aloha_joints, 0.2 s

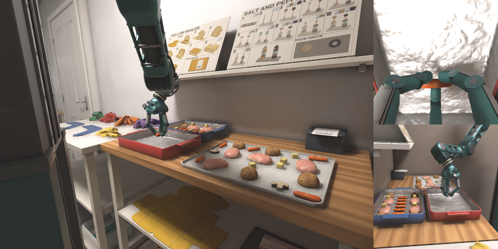R joints -59 39 57 39 -108 76, 266 445 66, 0 0 -100, 99 -15 0, 17, tips 0 -15 151, 12 7 151, -18 10 152. Torso joints 777. Base. Camera -15 -389 270, 45 87 -19, 88 -46 -5
[-1.037, 0.675, 0.992, 0.680, -1.892, 1.334, 0.11, 0.000, -0.015, 0.151, 0.012, 0.007, 0.151, -0.018, 0.010, 0.152, 0.777, 0.000, 0.000, 0.000]

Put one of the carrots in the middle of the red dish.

[-1.038, 0.684, 0.893, 0.663, -1.820, 1.275, 0.02, 0.000, -0.013, 0.150, 0.009, 0.005, 0.149, -0.010, 0.006, 0.148, 0.777, 0.000, 0.000, 0.000]
